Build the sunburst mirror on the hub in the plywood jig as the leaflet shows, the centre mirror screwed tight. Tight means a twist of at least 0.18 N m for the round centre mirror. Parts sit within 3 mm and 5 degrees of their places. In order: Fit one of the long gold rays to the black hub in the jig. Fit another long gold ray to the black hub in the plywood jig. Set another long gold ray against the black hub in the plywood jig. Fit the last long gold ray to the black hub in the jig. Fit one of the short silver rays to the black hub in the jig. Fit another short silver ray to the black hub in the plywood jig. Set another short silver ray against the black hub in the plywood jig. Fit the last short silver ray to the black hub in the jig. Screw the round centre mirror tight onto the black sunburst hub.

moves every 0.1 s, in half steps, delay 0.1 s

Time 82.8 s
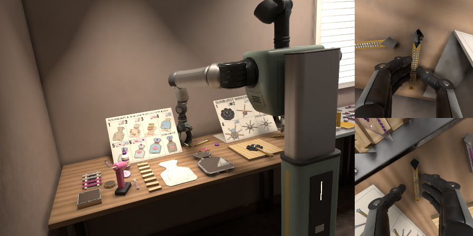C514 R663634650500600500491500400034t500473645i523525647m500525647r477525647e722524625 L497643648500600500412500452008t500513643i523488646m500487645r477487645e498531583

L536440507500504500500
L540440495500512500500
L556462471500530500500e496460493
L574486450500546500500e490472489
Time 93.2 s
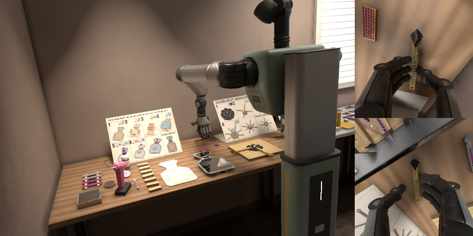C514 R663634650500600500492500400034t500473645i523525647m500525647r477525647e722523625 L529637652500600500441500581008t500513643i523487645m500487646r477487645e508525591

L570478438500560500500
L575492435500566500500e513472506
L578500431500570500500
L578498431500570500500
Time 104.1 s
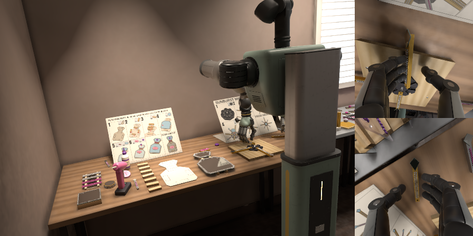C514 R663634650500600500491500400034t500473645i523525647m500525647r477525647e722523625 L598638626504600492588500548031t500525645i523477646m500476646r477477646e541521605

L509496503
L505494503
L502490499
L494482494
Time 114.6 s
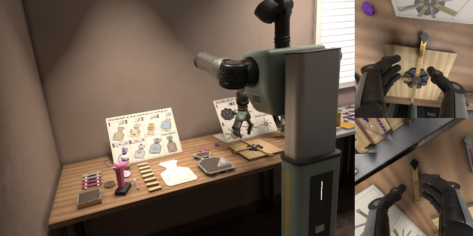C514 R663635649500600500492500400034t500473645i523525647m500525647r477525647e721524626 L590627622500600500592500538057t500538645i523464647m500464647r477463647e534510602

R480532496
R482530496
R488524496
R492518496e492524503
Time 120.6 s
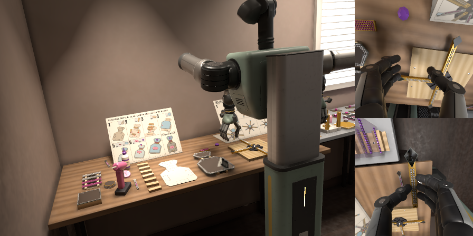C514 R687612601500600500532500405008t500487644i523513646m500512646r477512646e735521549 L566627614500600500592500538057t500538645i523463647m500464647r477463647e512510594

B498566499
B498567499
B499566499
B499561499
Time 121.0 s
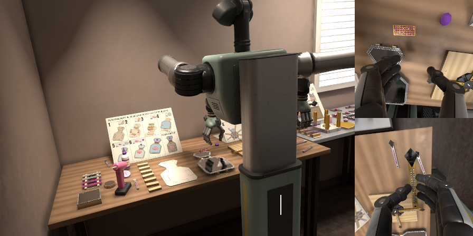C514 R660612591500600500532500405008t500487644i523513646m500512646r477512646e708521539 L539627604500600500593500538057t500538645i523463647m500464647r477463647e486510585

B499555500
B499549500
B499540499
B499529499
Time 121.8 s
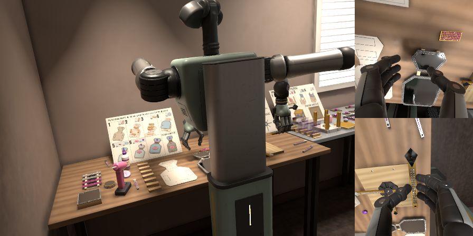C514 R632612581500600500532500405008t500487644i523513646m500512646r477512646e677521527 L511627594501600501593499538057t500538645i523463647m500464647r477463647e455510574

hold
hold
hold
hold
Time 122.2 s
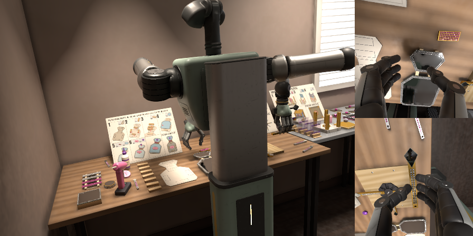C514 R633612581500600500532500405008t500486644i523512645m500512646r477512646e677521527 L512627594500600500593500538057t500538645i523463647m500464647r477463647e455510574

hold
hold
hold
R494504506
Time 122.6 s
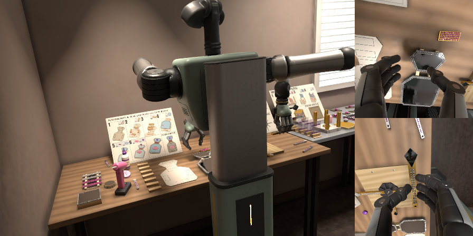C514 R632613581500600500532500405008t500486644i523512645m500512646r477512646e677521527 L512627594500600500593500538057t500538645i523463647m500464647r477463647e455510574

R489510518e501496534
R482522540e495492567
R476534559e489500592
R470544573500498500500e484518603
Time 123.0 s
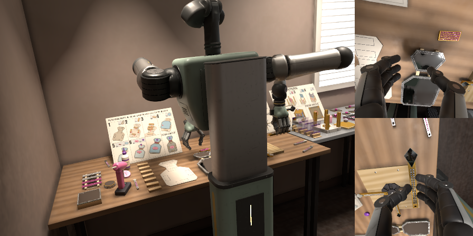C514 R630616587500600500532500405008t500486644i523512645m500512646r477512646e677520535 L512627594500600500593500538057t500538645i523463647m500464647r477463647e455510574

R466548581
R466548575502498499500
R471542565
R478536548
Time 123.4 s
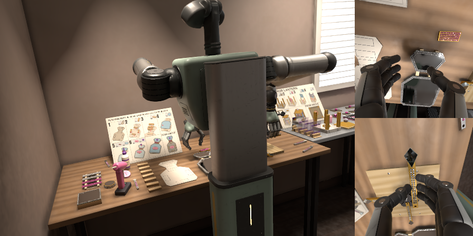C514 R624626603500600499533499406008t500486644i523512645m500512646r477512646e672525556 L512627594500600500593500538057t500538645i523463647m500464647r477463647e455510574

R487532530
R492526515
R497518505
R497508499
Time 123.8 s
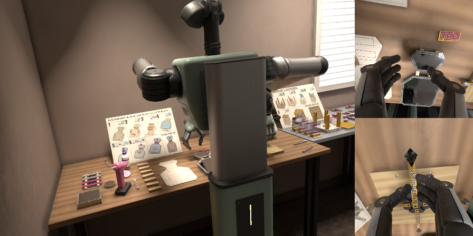C514 R620634611500600500533500406008t500486644i523512645m500512646r477512646e669529565 L512627594500600500593500538057t500538645i523463647m500464647r477463647e455510574

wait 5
R499498498
hold
hold
R501504496
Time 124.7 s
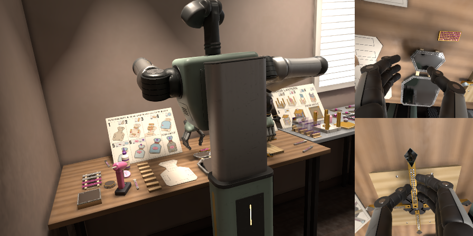C514 R620635611500600500533500406008t500486644i523512645m500512646r477512646e668530566 L512627594500600500593500538057t500538645i523463647m500464647r477463647e455510574

R504510492501502497500
R504512492
R500510494
hold
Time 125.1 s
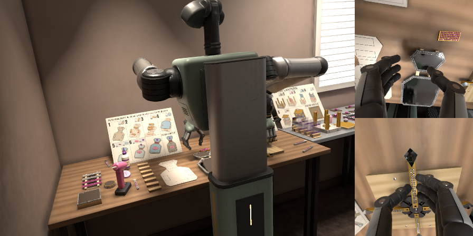C514 R621637610501600501532500405008t500486644i523512645m500512646r477512646e668530566 L512627594500600500593500538057t500538645i523463647m500464647r477463647e455510574

hold
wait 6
R499500498
R499502498
R499506498
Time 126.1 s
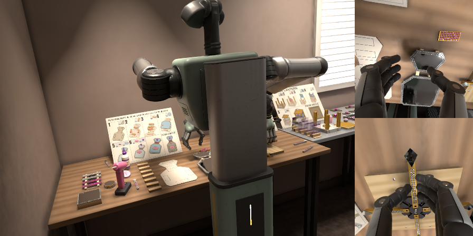C514 R621638610501600501532500405008t500486644i523512645m500512646r477512646e668530566 L512627594500600500593500538057t500538645i523463647m500464647r477463647e455510574

R499506498
R499508498
R499508498
R499504498500500500500
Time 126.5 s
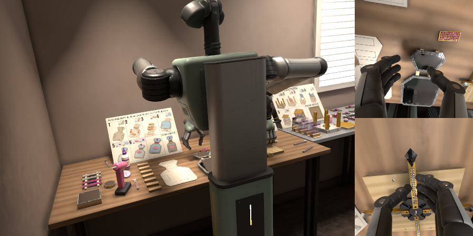C514 R621640610501600500532500405008t500486644i523512646m500512646r477512646e668531566 L512627594500600500593500538057t500538645i523463647m500464647r477463647e455510574

hold
hold
Rt500510496i500492497m500494498r500494498
R499496498t500499500i500499500m500499500r500499500
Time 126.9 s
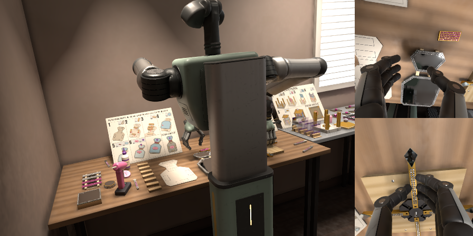C514 R621640610500600500532500405008t500486644i523512645m500512646r477512646e668531566 L512627594500600500593500538057t500538645i523463647m500464647r477463647e455510574

Ri500501500m500501500r500501500
R499496498
Rt500500499i500501500m500501500r500501500
R499496496i500501500m500501500r500501500
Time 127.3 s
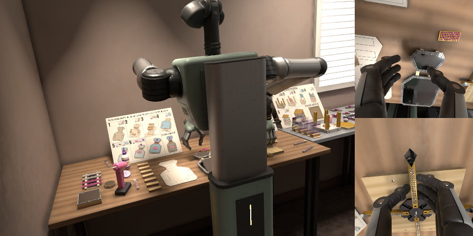C514 R621640610501600500532500405012t500484644i523514646m500514646r477514646e668531566 L512627594500600500593500538057t500538645i523463647m500464647r477463647e455510574

Rt500496500i500505500m500505500r500504500
Rt500496500i500504500m500504500
Rr500504500
Ri500502500m500502500r500503500
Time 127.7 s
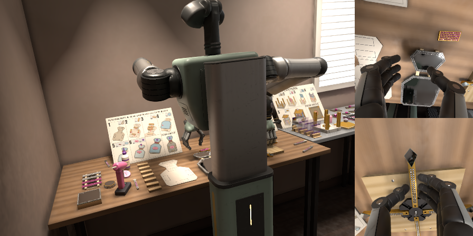C514 R621640610501600500532500405019t500481644i523517646m500517646r477517646e668531566 L512627594500600500593500538057t500538645i523463647m500464647r477463647e455510574

R499496498t500498500i500502500m500502500
R499488498t500498501
R503476497i500502501
R520462489500496500500r500501501
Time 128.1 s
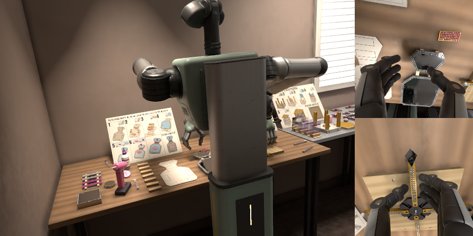C514 R621638610501600500532500405023t500479644i523519646m500519646r477519646e668530566 L512627594500600500593500538057t500538645i523463647m500464647r477463647e455510574

R540454480500494500500
R564466470500488500500m500501500r500501500
R585484463500484500500
R596494459500484500500
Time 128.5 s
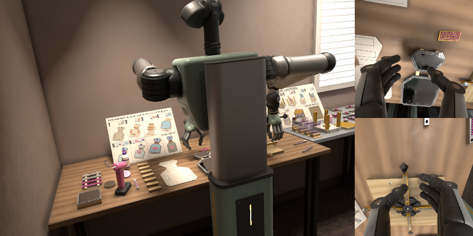C514 R632631605501600500539500408024t500478645i523521647m500520646r477520647e672525557 L512627594500600500593500538057t500538645i523463647m500464647r477463647e455510574

R597498461500484500500e517474427
R596498459500482500500
R592498460500482500500
R592498460500484500500
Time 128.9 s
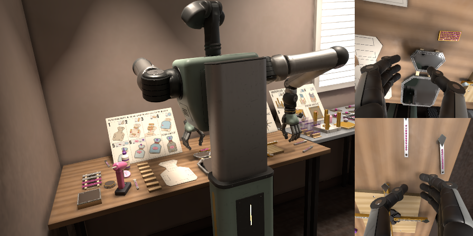C514 R653631597500600500550500413025t500478645i523521647m500520646r477520646e676519541 L512627594500600500593500538057t500538645i523463647m500464647r477463647e455510574

R587498462500486500500
R571500468500488500500e501488470
R555506475500490500500e501496483
R533510485e501500496
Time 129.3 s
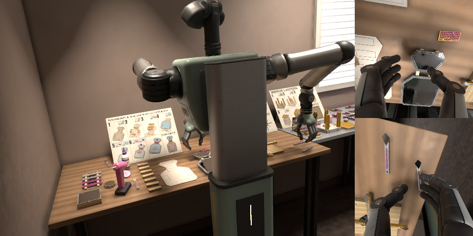C514 R669631590500600500558500418025t500478645i523521647m500520646r477520646e676514531 L512627594500600500593500538057t500538645i523463647m500464647r477463647e455510574

R514512491500496500500e500504506
R503506497
hold
hold
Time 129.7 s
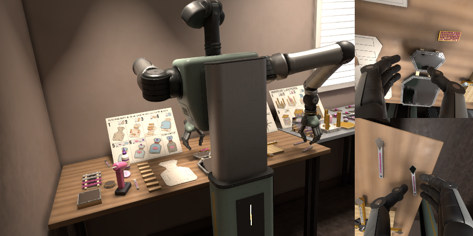C514 R673634589499600500561500421025t500478645i523521647m500520646r477520646e676514531 L512627594500600500593500538057t500538645i523463647m500464647r477463647e455510574

hold
hold
R497506499
R497516497
R497528497501502497500
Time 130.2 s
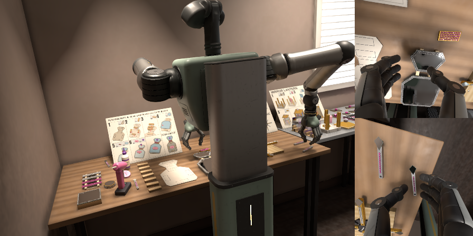C514 R673635589499600500561500420025t500478645i523521647m500520646r477520646e676514531 L512627594500600500593500538057t500538645i523463647m500464647r477463647e455510574

R497534497
R497532497
R499526496t500502500i500498500m500499500r500499500
R499518496t500505500i500494500m500496500r500496500
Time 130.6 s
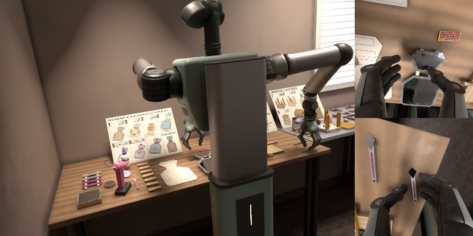C514 R673641589500600500560500420025t500478645i523521647m500520646r477520646e676516535 L512627594500600500593500538057t500538645i523463647m500464647r477463647e455510574

R499512496
R499504498t500505500i500494499m500496500r500496500
Rt500505500i500494500m500496500r500496500
Rt500505500i500495500m500496500r500496500
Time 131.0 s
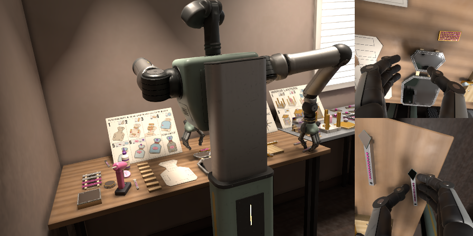C514 R673644589500600500560500420016t500483645i523515647m500516646r477516646e676517536 L512627594500600500593500538057t500538645i523463647m500464647r477463647e455510574

Rt500505500i500495500m500496500r500496500
Rt500505500i500495500m500496500r500496500
Rt500505500i500495500m500496500r500496500
Rt500501500i500499500m500496500r500498500
